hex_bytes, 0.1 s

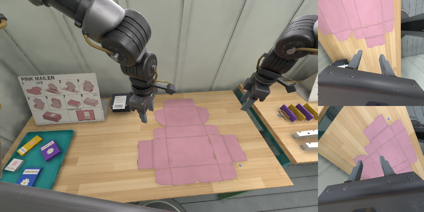R 370 427 382, -4 100 0, -37 -1 -93, 50. L -42 398 302, 4 100 -1, -37 1 -93, 50. Base. Head 8 49. Camera 714, 0 76 65, 100 0 0

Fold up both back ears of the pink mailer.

7F77F58BE8127EB5EC8B77FB7B58DB80280E6108B0800800800800800
